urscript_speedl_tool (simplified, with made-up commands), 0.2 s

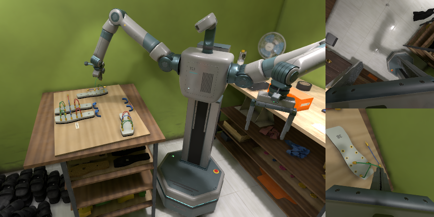R -483 691 1629, -13 78 61, 22 -58 79, 2. L 451 514 721, 0 100 0, -91 0 42, 128. Base. Camera 833, 2 51 86, 100 -4 0

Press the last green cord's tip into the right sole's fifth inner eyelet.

right: speedl(in_tool([-0.010, -0.021, 0.027, 0.09, 0.06, 0.07]), a=5)
right: rq_move(255)
left: speedl(in_tool([0.000, 0.000, 0.000, 0.00, 0.00, 0.00]), a=5)
left: rq_move(0)
set_base([0.000, 0.000, 0.00])
